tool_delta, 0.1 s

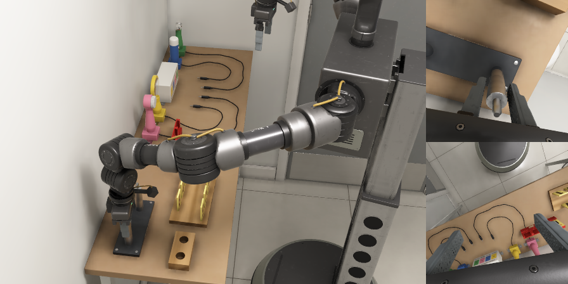R 181 824 1520, 0 100 0, -33 0 -95, 110. L -231 1156 986, 0 100 0, -2 0 -100, 34. Base. Camera 1239, 1 64 77, 100 -2 0

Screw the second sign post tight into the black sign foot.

R500500500 L500500500500500556466 B500500500
